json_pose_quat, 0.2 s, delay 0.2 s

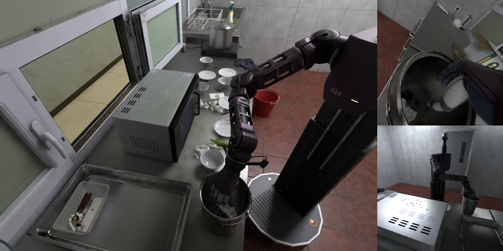R 589 4 978, 0 0 -100, 90 44 0, 42, tips 12 12 104, 18 67 105, 3 67 105, -10 67 102, -23 69 92. Camera 838 212 1598, -34 -64 -69, -87 49 -2
{"arm": {"position": [0.589, 0.004, 0.978], "rotation": [0.001, 0.531, 0.847, 0.001], "gripper": 0.042, "thumb": [0.012, 0.012, 0.104], "index": [0.018, 0.067, 0.105], "middle": [0.003, 0.067, 0.105], "ring": [-0.010, 0.067, 0.102], "little": [-0.023, 0.069, 0.092]}}

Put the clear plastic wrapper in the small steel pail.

{"arm": {"position": [0.583, 0.002, 1.074], "rotation": [0.001, 0.530, 0.848, 0.001], "gripper": 0.081, "thumb": [0.012, -0.010, 0.103], "index": [0.018, 0.087, 0.105], "middle": [0.003, 0.090, 0.105], "ring": [-0.010, 0.090, 0.102], "little": [-0.023, 0.086, 0.087]}}
